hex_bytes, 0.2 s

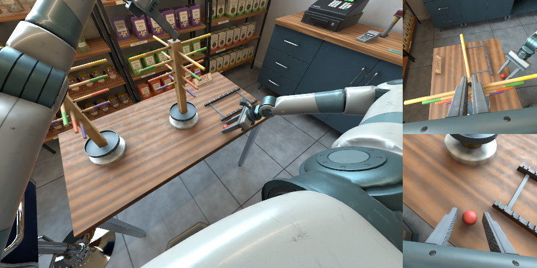R 135 631 543, -55 79 26, 42 0 91, 56. L -102 211 626, 52 77 36, 57 0 -82, 9. Base. Camera 1422, 0 79 62, 100 0 0

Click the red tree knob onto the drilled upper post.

7F48018128008008008F5800800800800800800FFF800800800
